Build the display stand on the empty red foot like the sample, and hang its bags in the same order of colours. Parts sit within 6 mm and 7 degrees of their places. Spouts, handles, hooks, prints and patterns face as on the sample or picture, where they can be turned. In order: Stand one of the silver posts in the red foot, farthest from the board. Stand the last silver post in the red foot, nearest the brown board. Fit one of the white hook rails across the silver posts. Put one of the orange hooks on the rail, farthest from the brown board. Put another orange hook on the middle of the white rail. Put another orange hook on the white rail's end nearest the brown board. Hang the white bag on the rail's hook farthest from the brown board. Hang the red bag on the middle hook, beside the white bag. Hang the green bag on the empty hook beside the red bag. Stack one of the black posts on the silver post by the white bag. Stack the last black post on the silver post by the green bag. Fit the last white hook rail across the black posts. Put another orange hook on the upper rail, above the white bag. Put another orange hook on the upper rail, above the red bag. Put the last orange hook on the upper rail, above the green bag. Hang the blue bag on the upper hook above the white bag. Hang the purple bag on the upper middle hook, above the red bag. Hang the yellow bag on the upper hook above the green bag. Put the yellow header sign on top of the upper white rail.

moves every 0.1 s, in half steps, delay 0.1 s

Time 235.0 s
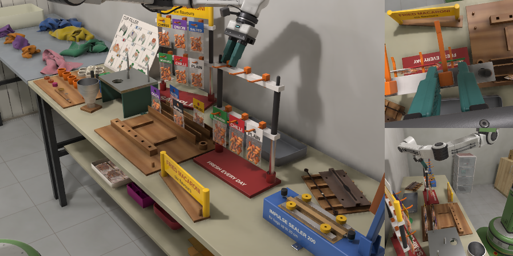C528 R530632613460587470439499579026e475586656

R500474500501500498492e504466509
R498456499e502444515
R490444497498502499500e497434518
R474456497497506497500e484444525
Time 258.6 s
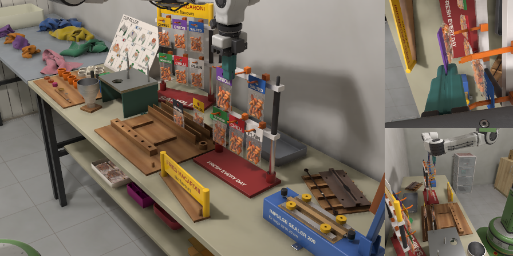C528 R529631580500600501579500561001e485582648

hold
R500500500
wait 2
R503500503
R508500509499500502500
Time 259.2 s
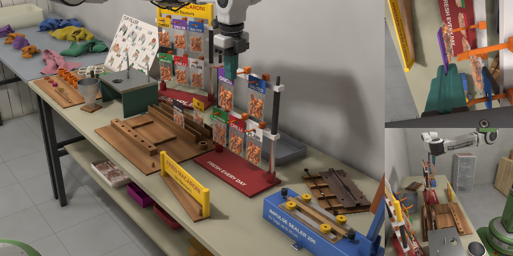C528 R530631579500600501579499561001e485581648

R513502512
R517502513
R519506514
R519508514
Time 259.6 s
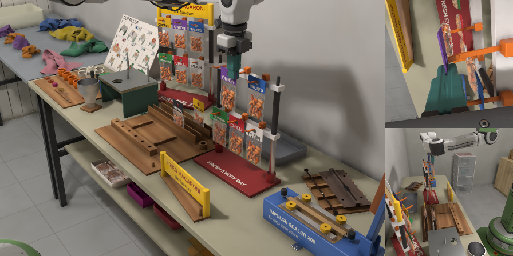C528 R532631581499600500579500561001e485581648

R517508513
R517506513
R519506514e502492501
R517504513
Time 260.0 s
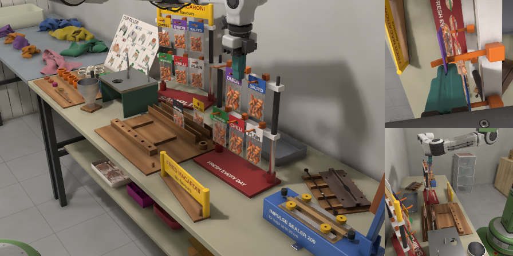C528 R536633584499600500579501561001e485582648

R513504512
R510504509
R507504504
hold
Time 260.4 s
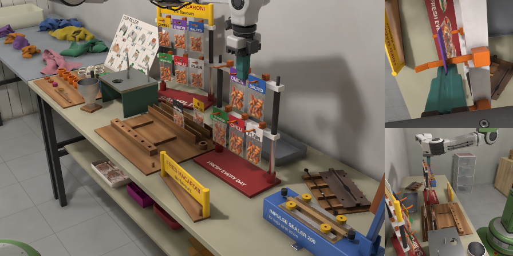C528 R539634587499600500579500561001e485581648

hold
hold
hold
R498498499500500500510
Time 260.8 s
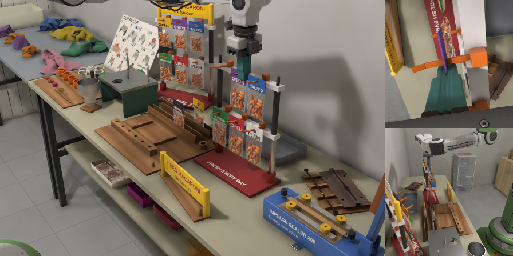C528 R540635587499600500579500561001e485581648

R498498499500500500509
hold
R500500500
hold
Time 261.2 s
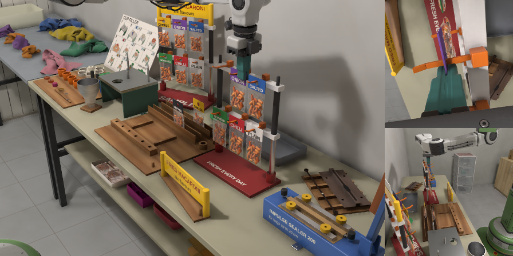C528 R540634587499600500579500561001e485581648

hold
R500492500
R500480500
R498464499500500500508
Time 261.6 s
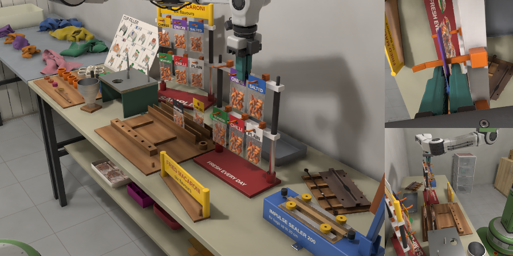C528 R540634587499600500579500561010e485581648

R496446501
R489444509
R477460520
R461478534500502500500
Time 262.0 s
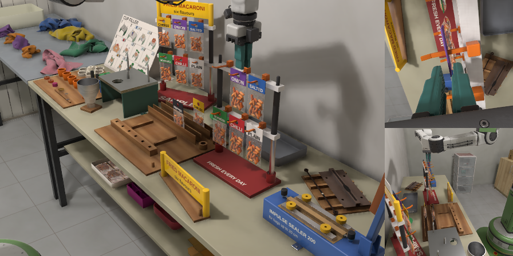C528 R539624588499600500579500561018e485577649

R447492547e452496550
R434498560500502500500e436484562
R424500567e424474567
R419510570e414486564
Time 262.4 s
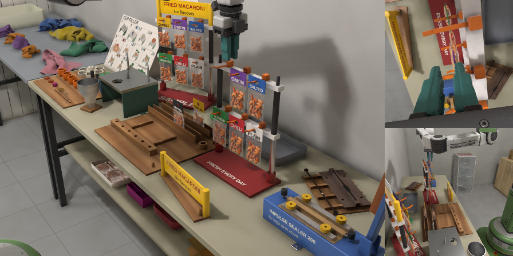C528 R528622598500600500580500560018e475575660

R420524568
R426540566500502500500
R433556564
R442566562
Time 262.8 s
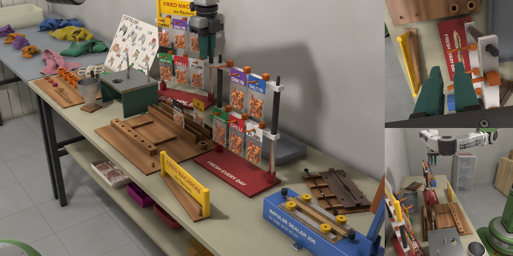C528 R511627612500600500580500559018e455576672

R452574563
R460578565499502502500e418532518
R466578567e423524513
R471576571e426534505
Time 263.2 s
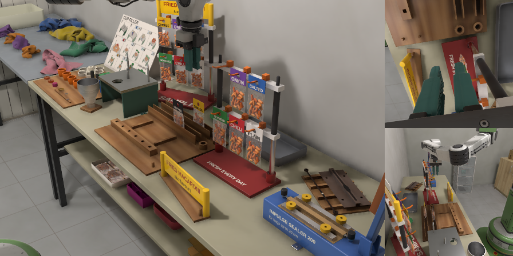C528 R501642626500600500581500559018e436584677

R475576572e430544498
R479578573
R481578573
R482578570501502498500
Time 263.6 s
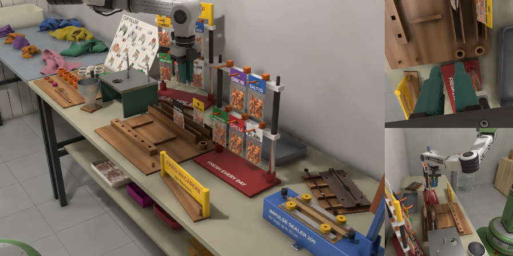C528 R495659641499600500581501558018e422592678

R484576562
R487560550
R490538533
R494520519
